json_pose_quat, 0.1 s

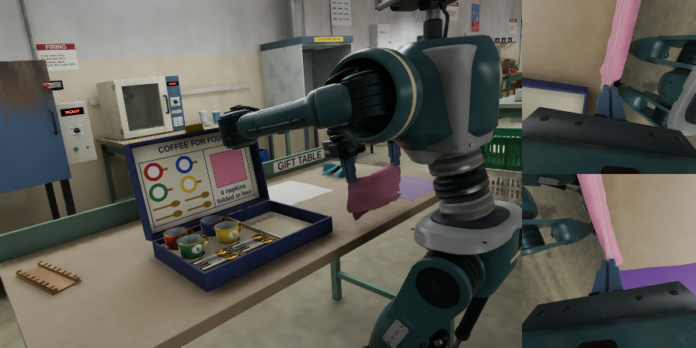R 254 -232 153, -13 13 -98, 99 -3 -14, 2. L 262 -8 152, -15 -12 -98, -99 2 14, 2. Base. Camera -372 860 449, 74 -63 -24, -66 -75 -10
{"right": {"position": [0.254, -0.232, 0.153], "rotation": [0.095, -0.719, -0.689, 0.001], "gripper": 0.002}, "left": {"position": [0.262, -0.008, 0.152], "rotation": [0.096, 0.699, -0.709, -0.007], "gripper": 0.002}, "base": [0.000, 0.000, 0.000]}

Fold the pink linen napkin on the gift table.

{"right": {"position": [0.254, -0.234, 0.145], "rotation": [0.097, -0.719, -0.689, 0.003], "gripper": 0.000}, "left": {"position": [0.262, -0.007, 0.144], "rotation": [0.097, 0.699, -0.708, -0.009], "gripper": 0.000}}
